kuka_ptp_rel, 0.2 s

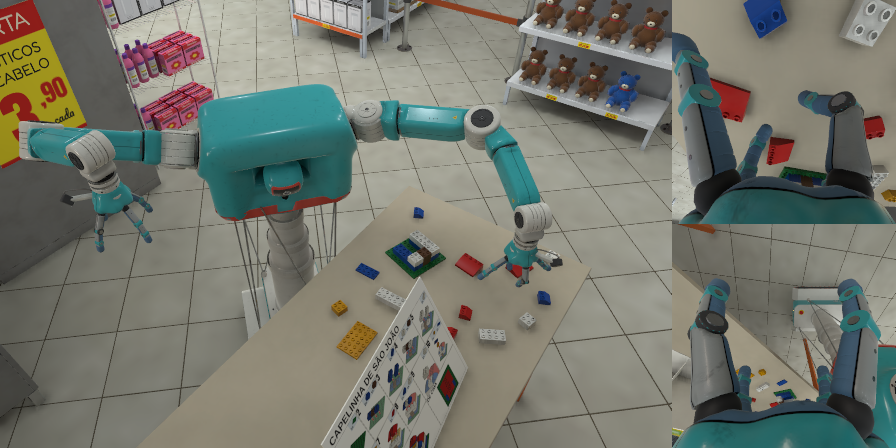R joints 127 103 -92 117 122 -105 -93, 325 -394 326, 0 0 -100, -70 71 0, 126, tips 0 -73 123, 72 0 123, 0 72 123, -72 0 123. L joints 82 79 -95 69 -72 72 -3, 507 549 62, 0 1 -100, 99 -10 0, 44, tips 0 29 123, 93 0 111, 0 -29 123, -96 0 108. Torso joints 346. Base. Camera 1257 -102 1137, -70 15 -70, 24 97 -3

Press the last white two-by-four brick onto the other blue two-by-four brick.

R: PTP_REL {A1 -0.01, A2 0.07, A3 -0.01, A4 0.00, A5 -0.02, A6 0.00, A7 -0.06}
L: PTP_REL {A1 0.02, A2 0.03, A3 -0.01, A4 0.17, A5 -0.06, A6 -0.04, A7 0.15}
L: GRIP(44.2)
SET_base({forward 7.0, left 4.3, turn_left -6.25})
